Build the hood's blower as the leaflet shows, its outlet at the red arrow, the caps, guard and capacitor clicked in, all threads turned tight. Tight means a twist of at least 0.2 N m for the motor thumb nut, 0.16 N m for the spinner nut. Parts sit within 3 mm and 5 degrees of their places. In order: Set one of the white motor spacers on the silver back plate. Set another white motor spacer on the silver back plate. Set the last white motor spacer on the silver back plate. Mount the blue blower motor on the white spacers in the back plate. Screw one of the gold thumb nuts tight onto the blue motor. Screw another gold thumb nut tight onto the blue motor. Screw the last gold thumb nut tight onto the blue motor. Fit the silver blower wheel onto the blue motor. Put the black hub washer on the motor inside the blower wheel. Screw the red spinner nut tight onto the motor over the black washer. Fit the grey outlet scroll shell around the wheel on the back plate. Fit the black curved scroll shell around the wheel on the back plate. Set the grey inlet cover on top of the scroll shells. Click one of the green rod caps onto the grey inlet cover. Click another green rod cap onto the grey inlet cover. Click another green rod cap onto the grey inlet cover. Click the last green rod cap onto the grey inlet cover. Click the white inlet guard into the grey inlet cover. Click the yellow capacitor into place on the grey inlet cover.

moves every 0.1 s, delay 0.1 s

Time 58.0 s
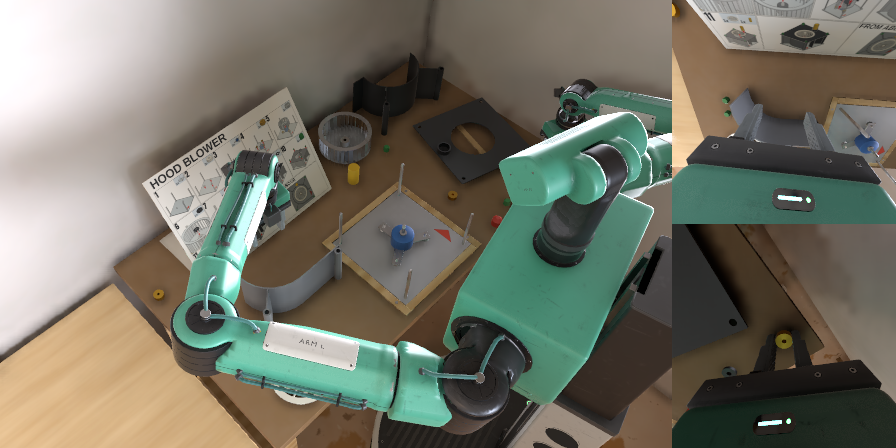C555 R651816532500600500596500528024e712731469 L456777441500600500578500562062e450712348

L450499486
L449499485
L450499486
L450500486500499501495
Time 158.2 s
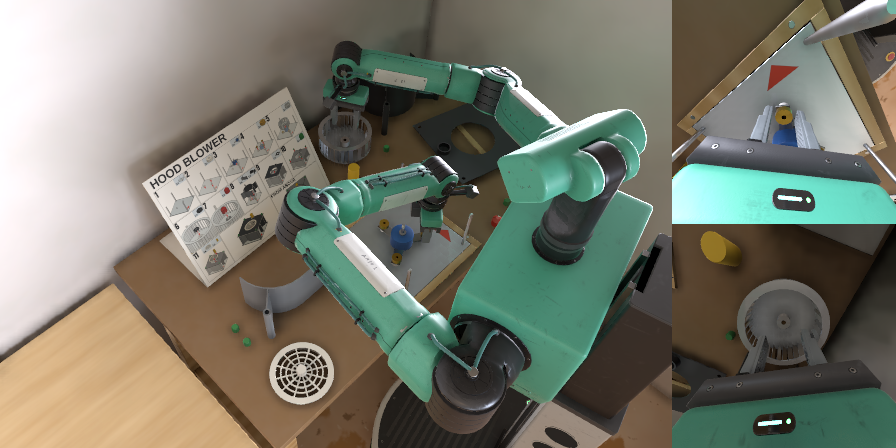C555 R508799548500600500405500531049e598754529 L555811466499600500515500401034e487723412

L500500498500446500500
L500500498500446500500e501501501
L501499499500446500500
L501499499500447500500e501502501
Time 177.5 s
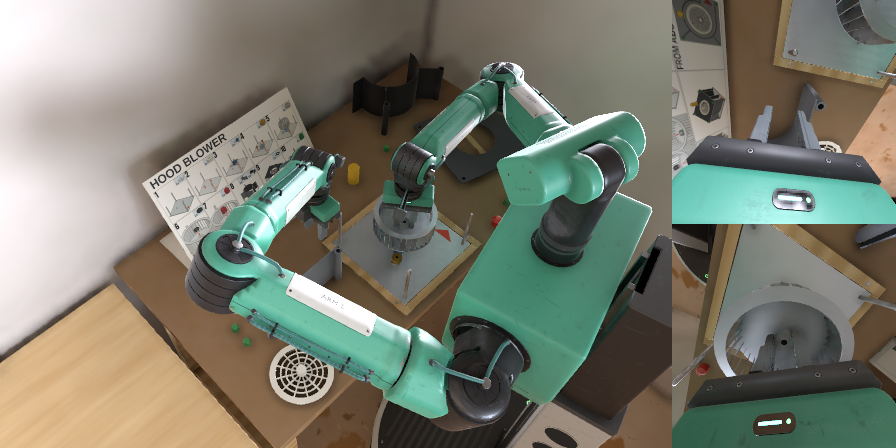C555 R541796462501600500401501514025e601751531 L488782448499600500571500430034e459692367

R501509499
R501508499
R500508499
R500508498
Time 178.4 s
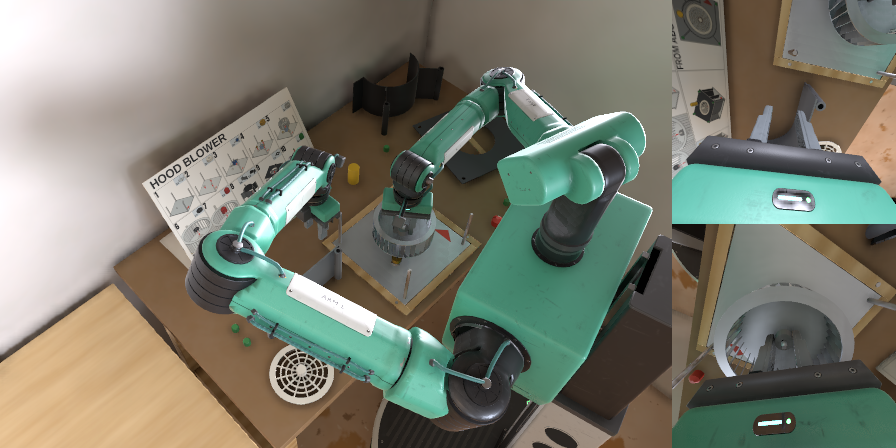C555 R541803462501600500401501514025e602754530 L488782448499600500571500430034e459692367

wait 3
R501499499
hold
hold
R500488499 L486499497
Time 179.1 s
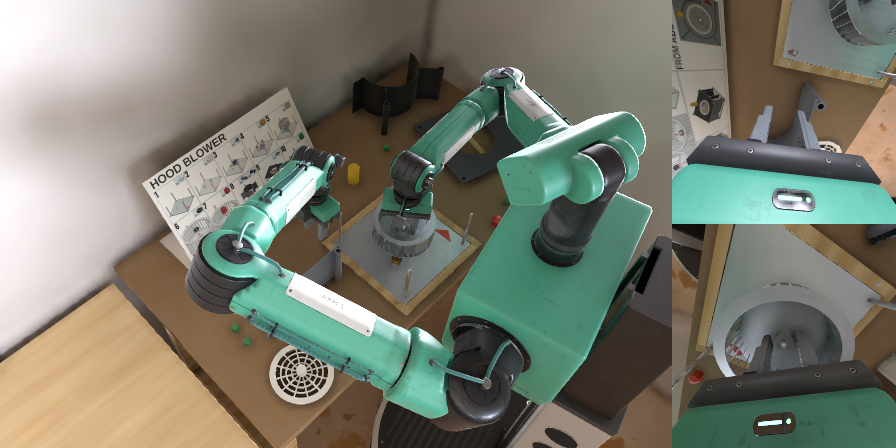C555 R541803462501600500401501514035e603755530 L488782448499600500571500430034e459692367

R501476499 L470499496
R501465500e496482505 L459499494
R505458503e499476506 L454498494500500500496
R514460513 L457498494
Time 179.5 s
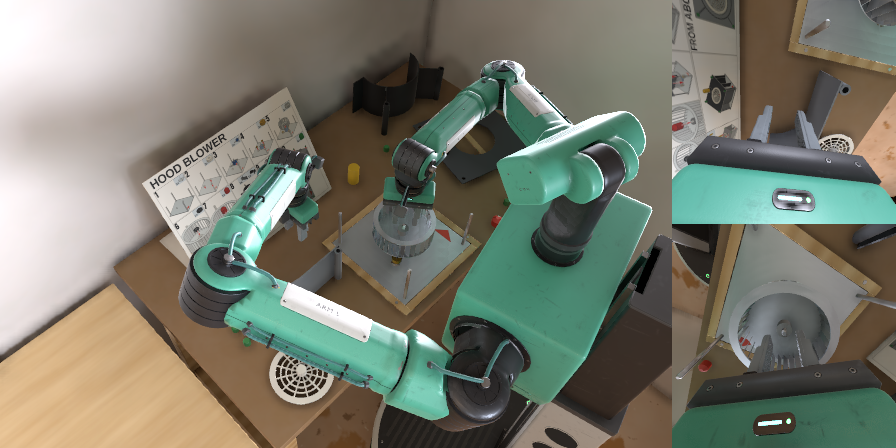C555 R541789463500600500401500514035e601747532 L471781447500600500571500430030e456695360

R523470524 L466499495
R530486531 L482499498501500500500
R534500535
R535509537
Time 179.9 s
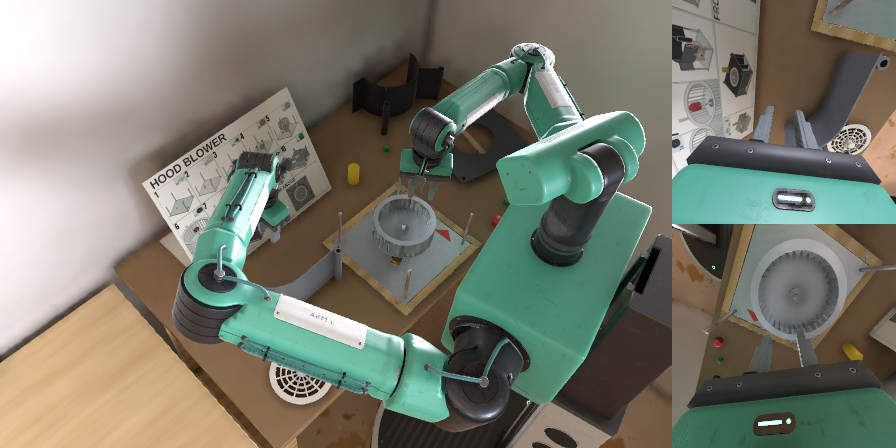C555 R552781474500600500401501514035e616741535 L462781446501600500571500430030e455697357

R535513537
R534515536
R533515535501500500503
R533514536
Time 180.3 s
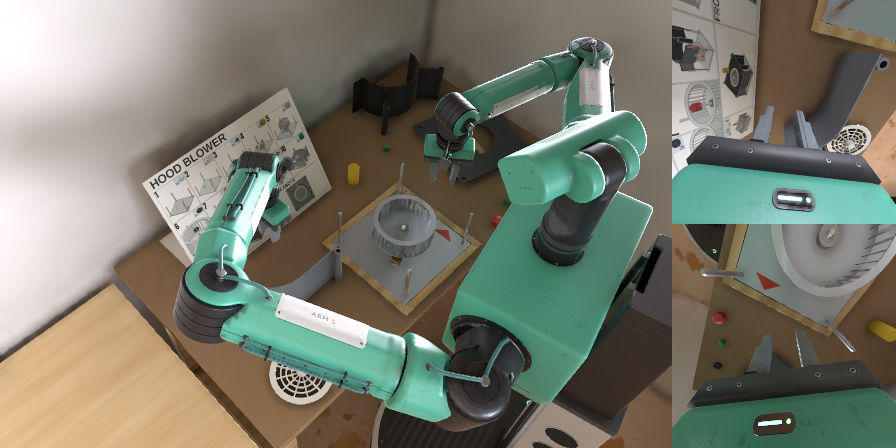C555 R569789492501600500401501514038e653732529 L462781446500600500571500430030e455697357

R534514536 L500499498
R534514535
R533514535500500500504
R533514536
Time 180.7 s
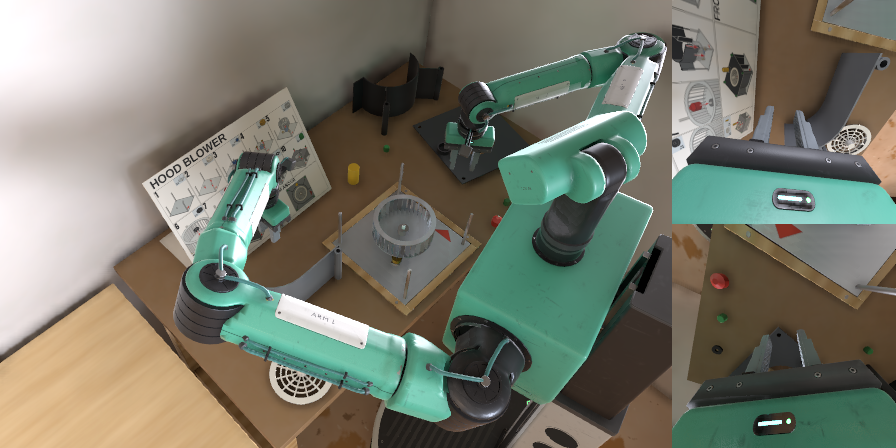C555 R582794506501600500401501514042e670724521 L462781446500600500571500430030e455698357

R534515536501500500503e529484479
R534515536e523486481 Le502497504
R533513535e518487484
R531513532500500500500
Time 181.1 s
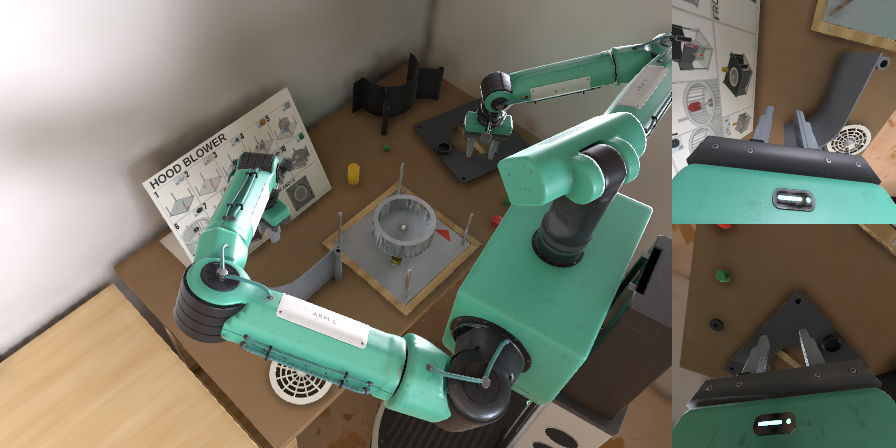C555 R597801522501600500401501514045e683716512 L462781446500600500571500430030e455697357

R526511528
R516506517
hold
hold
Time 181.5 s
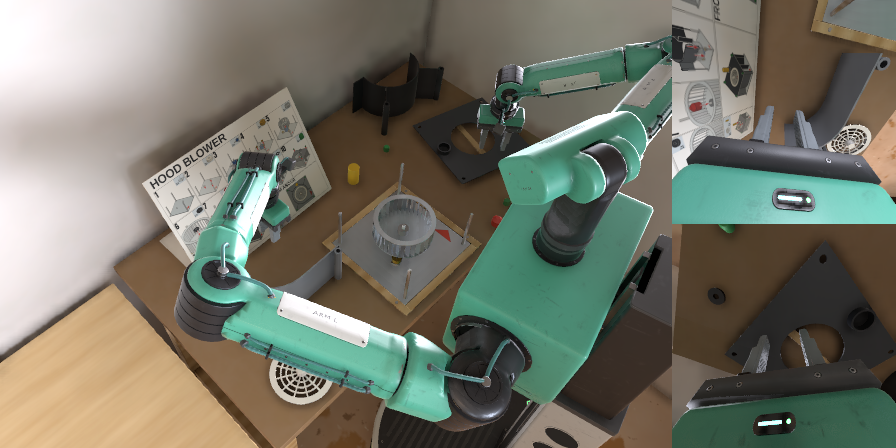C555 R607806532500600499401500513045e687711507 L462781446500600500571500430030e455696357

hold
hold
hold
B496501500
B484503500
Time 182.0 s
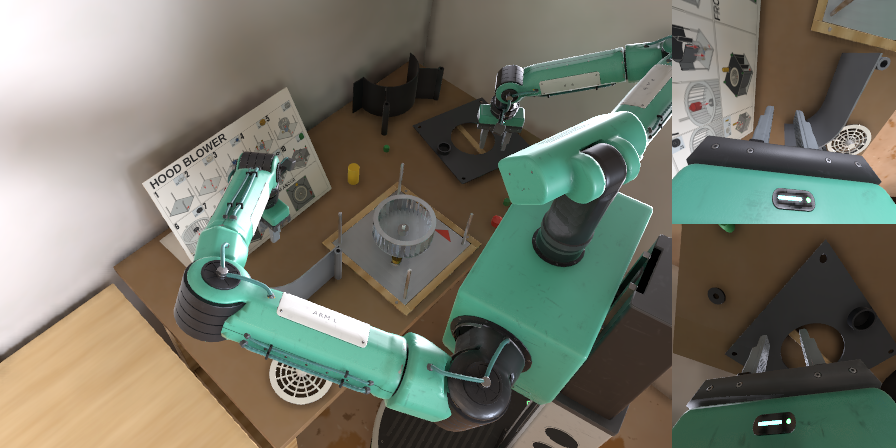C555 R607805532500600500401501514045e687711507 L462781446500600500571500430030e456696357

B469506500
B457509501
B450510501
B451510500
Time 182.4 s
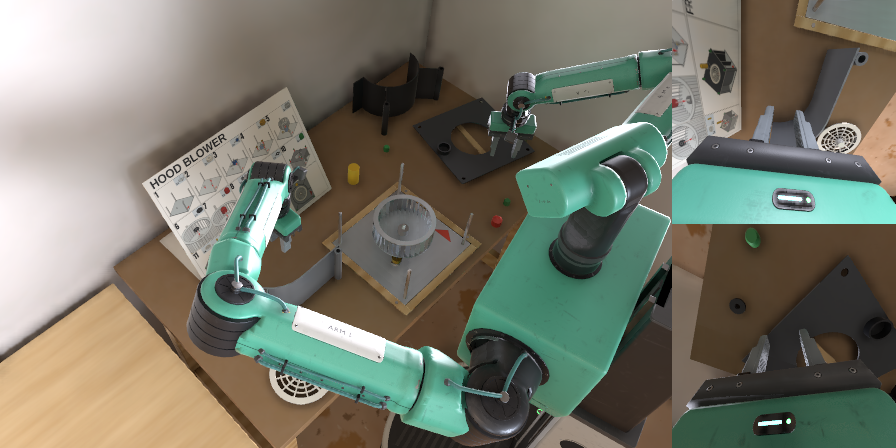C555 R617805521500600500401500513045e700711494 L473781435500600500571500430030e468696344

B460508500
B474506500
hold
hold
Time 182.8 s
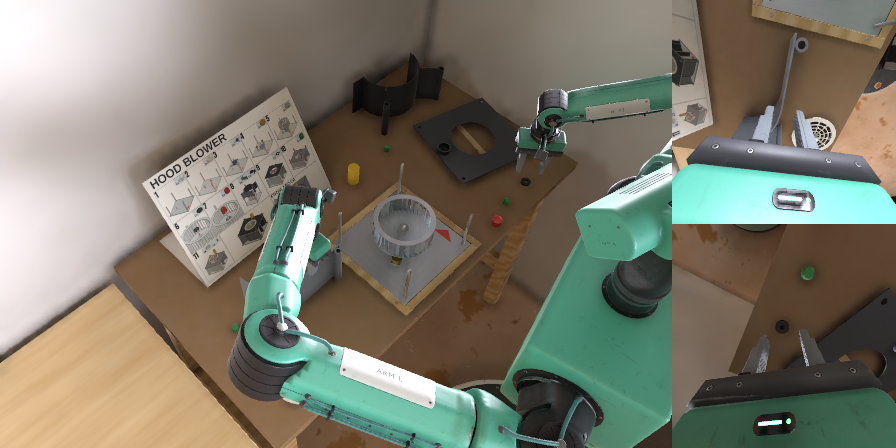C555 R628805510500600500401500513045e707712486 L484781423500600500571500430030e476697336

hold
hold
hold
hold
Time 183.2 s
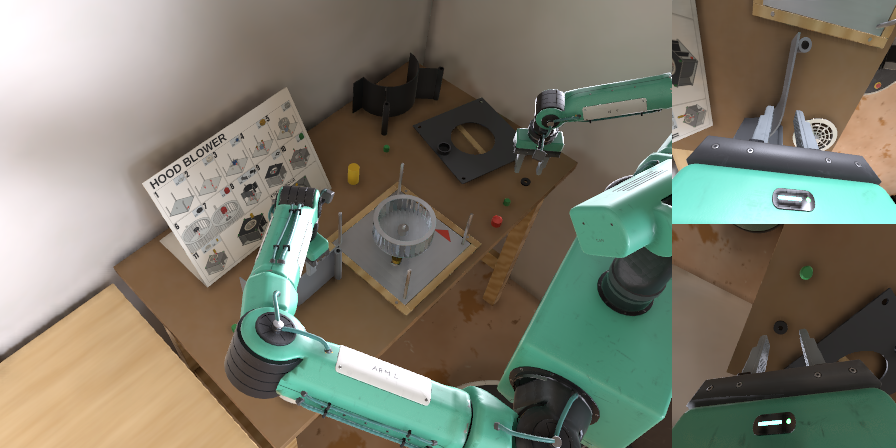C555 R627806511501600500401501513045e708711486 L483782425500600500571500430030e476697336

hold
hold
hold
hold
